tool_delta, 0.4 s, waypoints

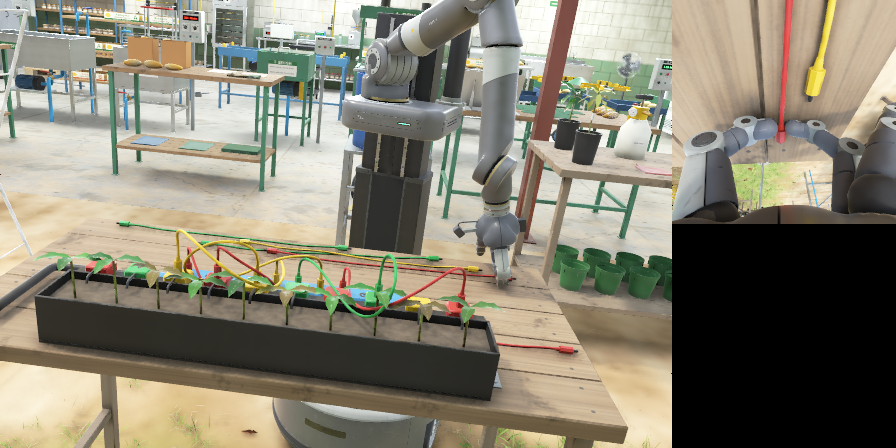R 449 567 1277, 23 97 6, 9 -8 99, 9, tips 0 -20 156, 30 125 157, 0 12 160, -30 123 158. Base. Camera 572, 3 34 94, 100 -9 0

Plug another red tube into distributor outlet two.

R501501502499500500491t500504499i500496503m500492496r500498501
